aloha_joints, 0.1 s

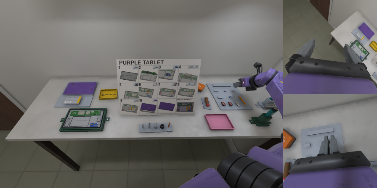R joints 142 104 43 56 79 59 -41, 405 -833 64, 59 -25 -77, -40 -92 0, 8. L joints 153 87 66 121 45 116 5, 461 409 353, 62 16 -77, 24 -97 0, 94. Torso joints 683. Base. Head -26 46. Camera 123 -36 601, 63 -30 -72, -43 -90 0
[2.670, 1.527, 1.151, 2.107, 0.778, 2.023, 0.086, 1.00, 2.476, 1.816, 0.756, 0.985, 1.374, 1.023, -0.711, 0.09, 0.683, 0.000, 0.000, 0.000, -0.449, 0.799]

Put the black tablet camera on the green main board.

[2.670, 1.526, 1.151, 2.106, 0.779, 2.022, 0.087, 1.00, 2.333, 1.912, 1.087, 1.224, 1.139, 1.237, -0.675, 0.07, 0.683, 0.000, 0.000, 0.001, -0.448, 0.799]
